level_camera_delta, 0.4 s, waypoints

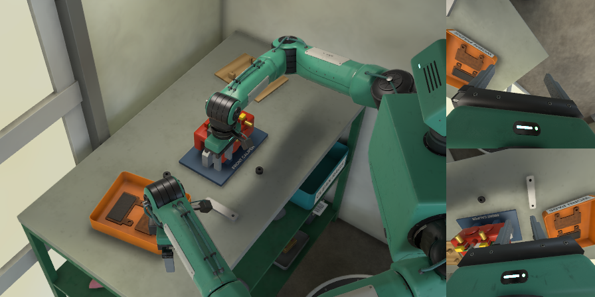R -1 1244 1067, 0 100 0, -58 0 -81, 42. L -128 1212 761, 0 100 0, 3 0 -100, 110. Base. Camera 1415, 0 74 67, 100 0 0

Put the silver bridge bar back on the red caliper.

R494635448501501500500 L500500500500500500500 B500500500
